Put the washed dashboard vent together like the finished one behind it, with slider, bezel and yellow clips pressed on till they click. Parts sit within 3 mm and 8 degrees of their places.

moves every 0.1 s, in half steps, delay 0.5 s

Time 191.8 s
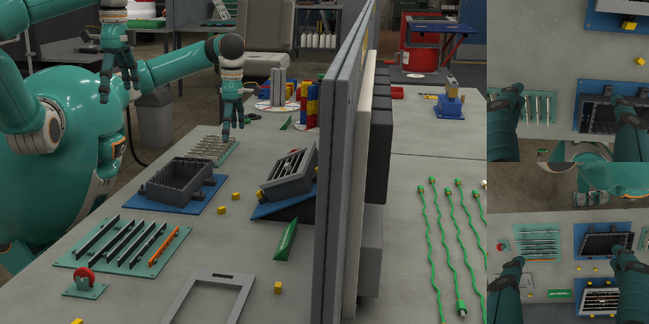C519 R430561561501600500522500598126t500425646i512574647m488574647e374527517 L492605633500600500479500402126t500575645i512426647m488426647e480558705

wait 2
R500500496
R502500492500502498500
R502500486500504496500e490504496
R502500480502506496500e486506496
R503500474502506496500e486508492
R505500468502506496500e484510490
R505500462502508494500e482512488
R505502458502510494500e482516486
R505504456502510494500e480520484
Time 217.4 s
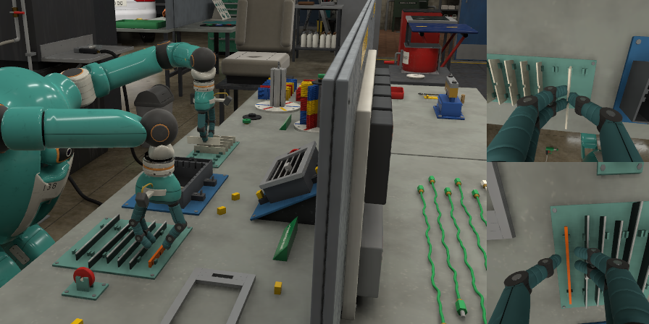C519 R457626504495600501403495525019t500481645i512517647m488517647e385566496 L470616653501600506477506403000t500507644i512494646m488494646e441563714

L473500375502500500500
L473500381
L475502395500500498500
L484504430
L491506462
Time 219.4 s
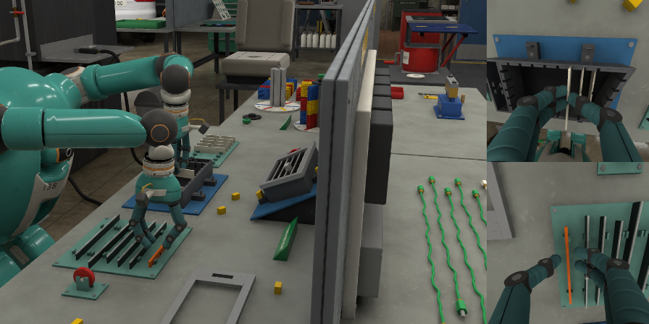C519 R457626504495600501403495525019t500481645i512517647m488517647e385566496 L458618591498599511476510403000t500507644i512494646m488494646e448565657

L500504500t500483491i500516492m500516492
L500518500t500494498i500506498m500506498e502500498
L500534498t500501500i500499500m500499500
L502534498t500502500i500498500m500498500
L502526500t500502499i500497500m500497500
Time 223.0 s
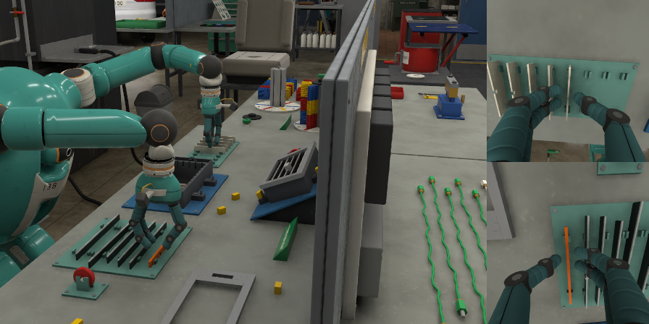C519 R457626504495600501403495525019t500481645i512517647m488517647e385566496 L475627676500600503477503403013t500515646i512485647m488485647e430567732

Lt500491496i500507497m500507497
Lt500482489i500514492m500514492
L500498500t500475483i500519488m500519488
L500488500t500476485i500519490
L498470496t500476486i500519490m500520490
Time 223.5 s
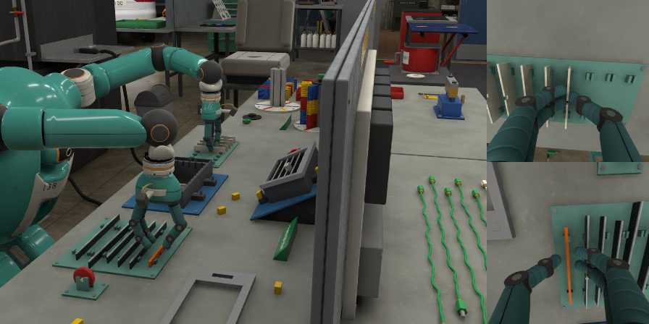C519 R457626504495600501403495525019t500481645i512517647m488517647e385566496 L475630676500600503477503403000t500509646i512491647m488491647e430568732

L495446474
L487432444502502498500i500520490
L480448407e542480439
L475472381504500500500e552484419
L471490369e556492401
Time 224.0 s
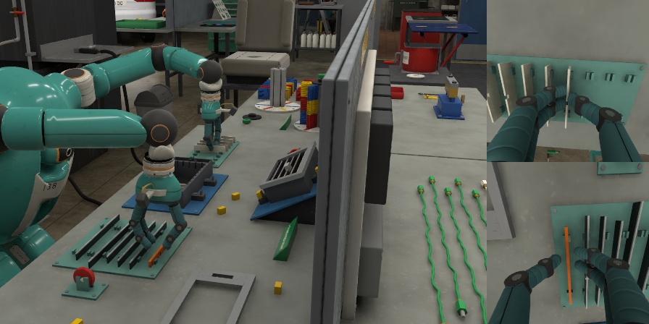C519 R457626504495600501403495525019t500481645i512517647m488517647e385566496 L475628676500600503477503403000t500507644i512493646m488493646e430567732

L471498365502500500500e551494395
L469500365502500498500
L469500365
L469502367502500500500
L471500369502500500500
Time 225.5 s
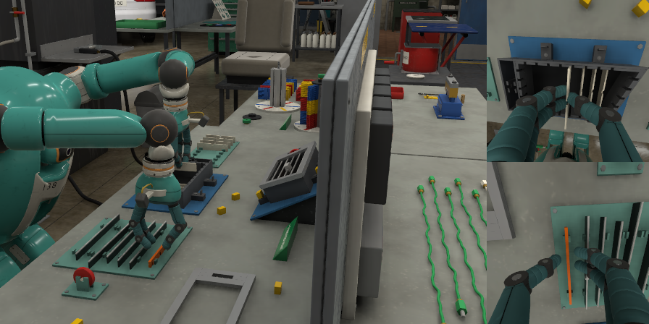C519 R457626504495600501403495525019t500481645i512517647m488517647e385566496 L459616596502599510477510403000t500507644i512493646m488493646e449563663

L500506498504500510500
L500508498504500508500
L502508500
L504506500
L504504498
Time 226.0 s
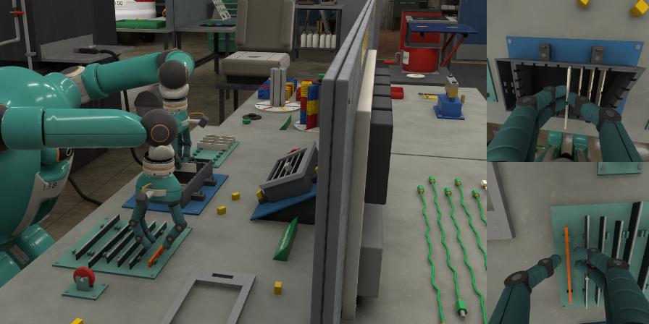C519 R457626504495600501403495525019t500481645i512517647m488517647e385566496 L459617596501600510477510403000t500507644i512493646m488493646e449564663

L500506498498500494500
L498508500498500490500
L498506502498500492500
hold
hold
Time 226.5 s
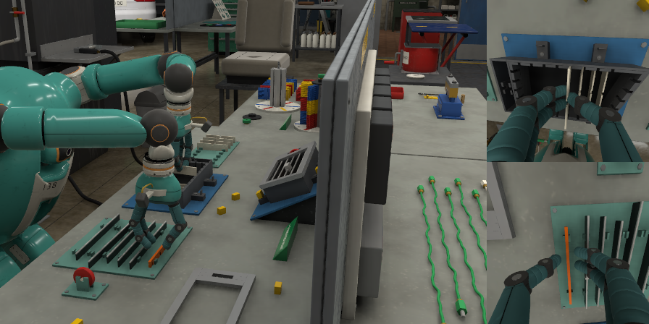C519 R457626504495600501403495525019t500481645i512517647m488517647e385566496 L459618596497599511477510403000t500507644i512493646m488493646e449565661

L500516500t500482491i500515493m500516493
L500532500t500494497i500505498m500506498e502508500
L502534500t500501500i500499500m500499500
L502524500t500502500i500498500m500498500
Lt500503500i500497500m500497500
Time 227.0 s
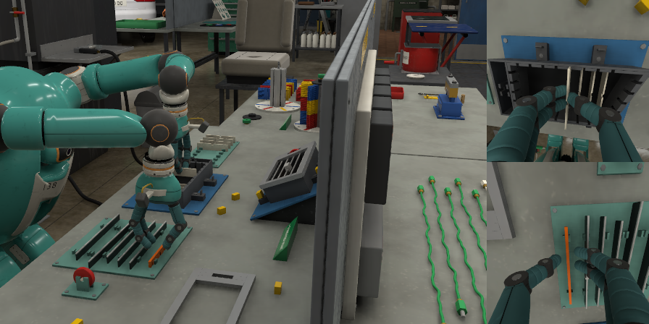C519 R457626504495600501403495525019t500481645i512517647m488517647e385566496 L459620596502599510477510403000t500507644i512493646m488493646e449565663

L500498500t500503500i500496500m500496500
L500484500t500507500i500493500m500493500
L502472508
L509464542t500505500i500496500
L518464580498500502500
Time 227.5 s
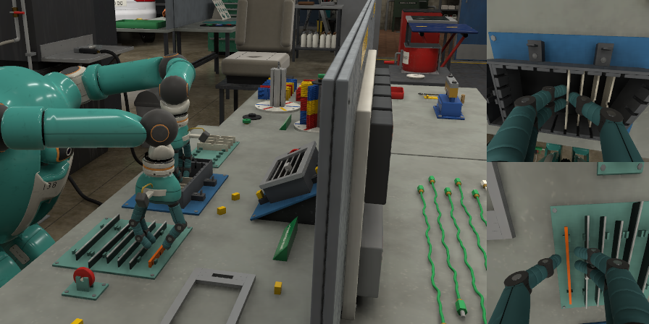C519 R457626504495600501403495525019t500481645i512517647m488517647e385566496 L459626596502599510477511403002t500510645i512490647m488490647e450567663

L525476605
L527490615498500500500
L525498619
L525500619500500502500
L527500619498500502500e473500605
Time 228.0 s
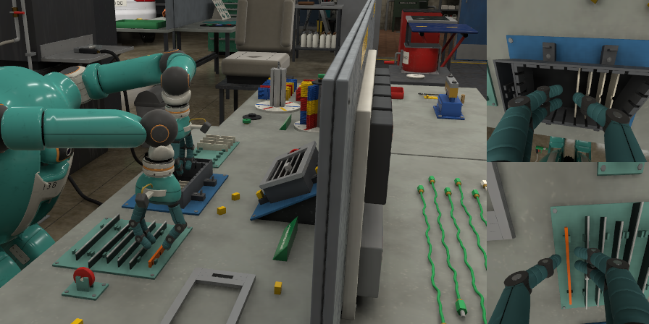C519 R457626504495600501403495525019t500481645i512517647m488517647e385566496 L461619605502600509477510403016t500517645i512484647m488484647e450564672

L527500619e463496605
L527500619e460500595
L527500617e456504589
L525502617500500502500e450500583
L525504617498500502500
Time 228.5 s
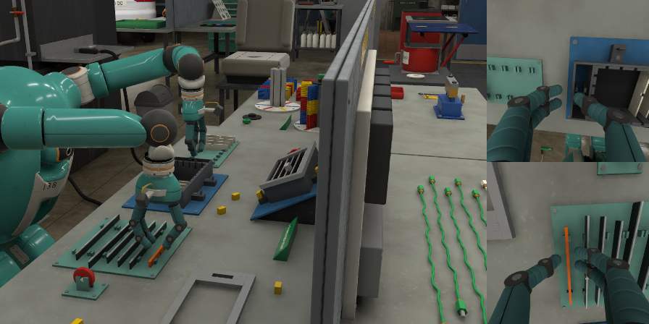C519 R457626504495600501403495525019t500481645i512517647m488517647e385566496 L468618640501600507477507403017t500517645i512484647m488483647e446564703

L525516611
L522528597
L513534560500500500500
L505530522
L502518504
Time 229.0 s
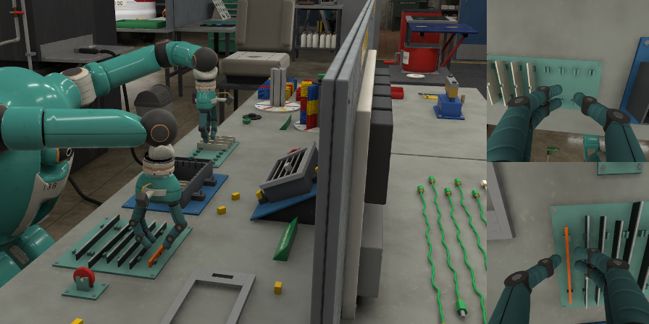C519 R457626504495600501403495525019t500481645i512517647m488517647e385566496 L474618670500600506477506403017t500517645i512484647m488483647e433564727

L500506500500502500500
hold
hold
L500514498500498500500t500496500i500504500m500505500
L500526498i500505500
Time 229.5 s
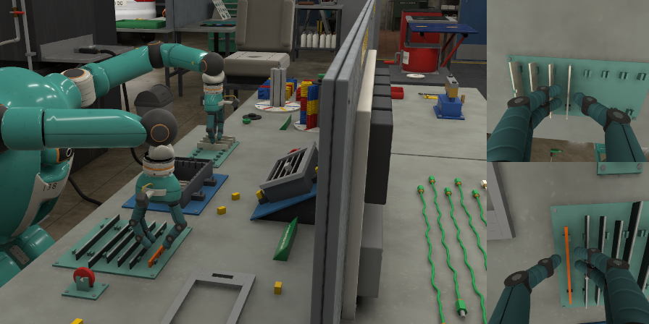C519 R457626504495600501403495525019t500481645i512517647m488517647e385566496 L476625684500600505477505403017t500517645i512484647m488483647e426566735

L500522500t500496500i500505500m500506500
L500512500t500496500i500505500m500506500
Lt500496500i500505500m500506500
Lt500496500i500505500m500506500
Lt500496500i500505500
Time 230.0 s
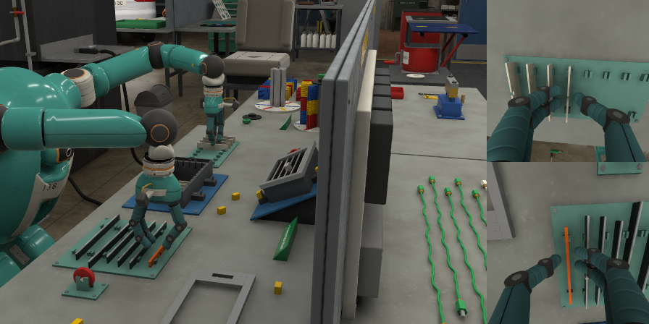C519 R457626504495600501403495525019t500481645i512517647m488517647e385566496 L476628683500600505477505403011t500515645i512486647m488486647e427567735

Lt500498500i500505500m500501499
Lt500491496i500507497m500509496
L500498500t500482490i500514492m500516492
L500486500t500476485i500520489m500522489
L500470496
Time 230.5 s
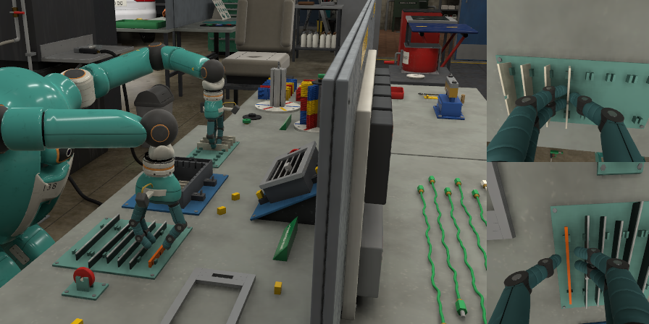C519 R457626504495600501403495525019t500481645i512517647m488517647e385566496 L476630684500600505477505403000t500510646i512492647m488492648e427568735

L495448474t500477486m500521489
L487432446
L482446418e535478453
L478472399502500498500
L475490389
L475498387502500500500
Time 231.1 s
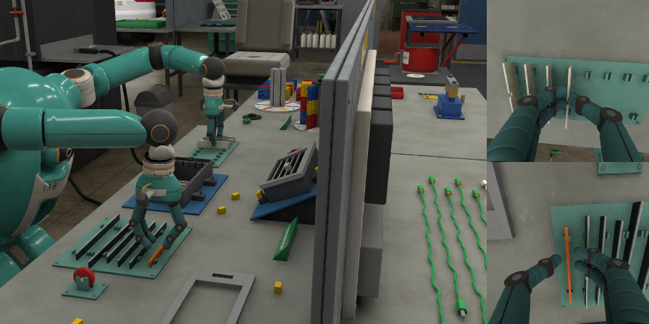C519 R457626504495600501403495525019t500481645i512517647m488517647e385566496 L476625683500600505477505403000t500507644i512494646m488494647e427566734

L477500389
L477500389e540496411
L475500387500500500500e534494407
L475500387502500498500e528494401
L475500389e520492398
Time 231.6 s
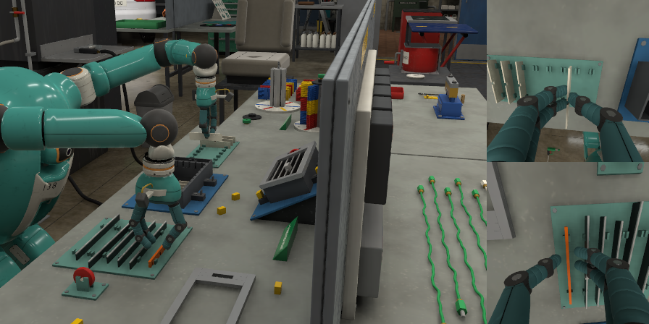C519 R457626504495600501403495525019t500481645i512517647m488517647e385566496 L471616658501600506477506403000t500507644i512494646m488494647e439563717

L475500389
L477500391500500500500
L476502399502500500500
L484504430
L491506462500500498500
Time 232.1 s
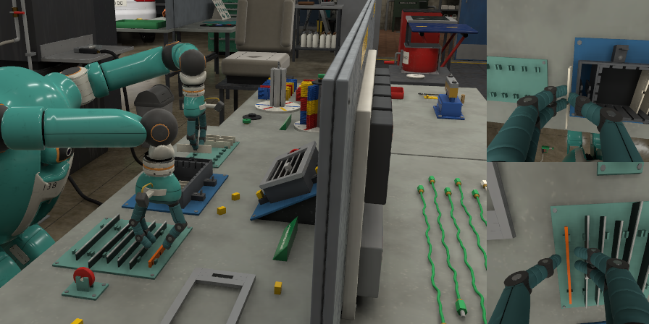C519 R457626504495600501403495525019t500481645i512517647m488517647e385566496 L465616627502600508477508403000t500507644i512494646m488494647e449562691

L498506486
hold
hold
hold
L498502500506500506500
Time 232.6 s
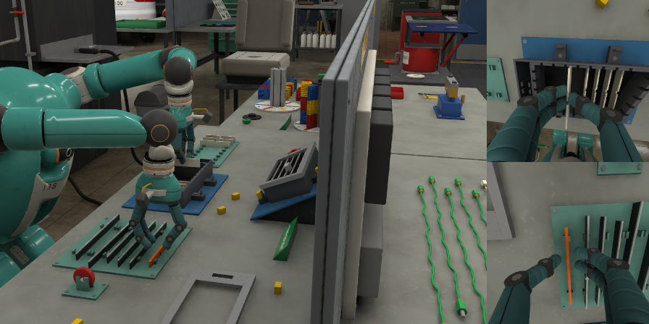C519 R457626504495600501403495525019t500481645i512517647m488517647e385566496 L460616602502599510477510403000t500507644i512494646m488494647e449562669

L498504500510502510500
L500508500508502508500
L502508500
L504506500t500478487i500520489
L504504498
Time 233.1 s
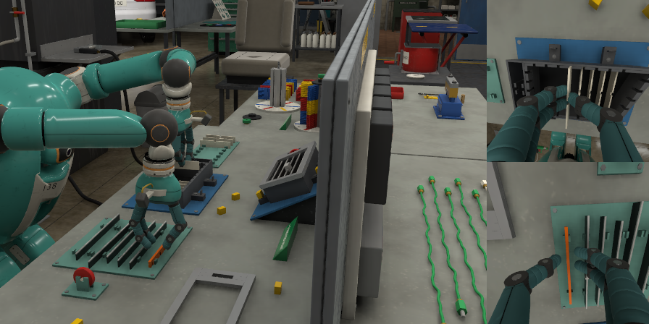C519 R457626504495600501403495525019t500481645i512517647m488517647e385566496 L460617601500599511477511403000t500507644i512494646m488494647e449563667

L500506500498500494500
L496508500496500490500
L498504500498500492500
hold
L500500500
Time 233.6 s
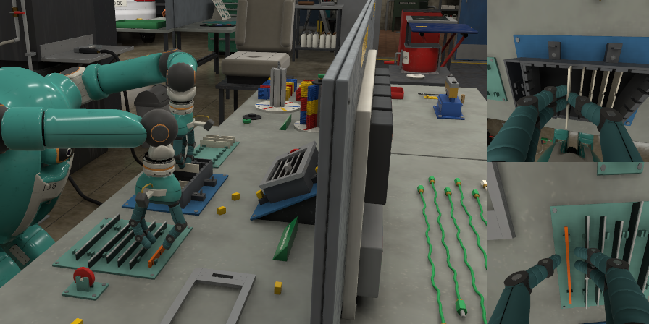C519 R457626504495600501403495525019t500481645i512517647m488517647e385566496 L460618601497599514475513404000t500507644i512494646m488494647e449564665

hold
L500504500t500483491i500515492m500516492
L500518500t500494498i500505498m500506498
L500534500t500501500i500499500m500499500
L502534500t500502500i500498500m500498500
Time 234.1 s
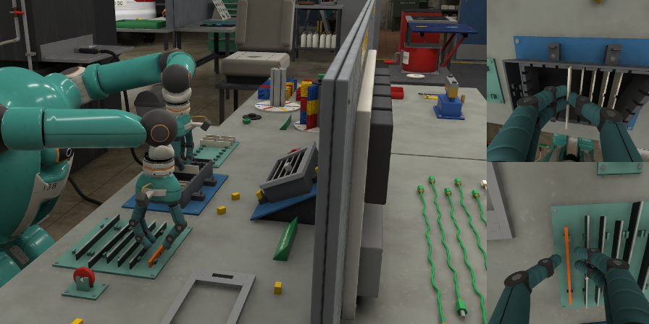C519 R457626504495600501403495525019t500481645i512517647m488517647e385566496 L460619601502599513476514404000t500507644i512494646m488494647e449564666

L500524500t500503499i500497499m500497499
Lt500504499i500496499m500496499
L500498500t500508500i500492500m500491500
L502484500t500506501m500493500
L502472508498500500500
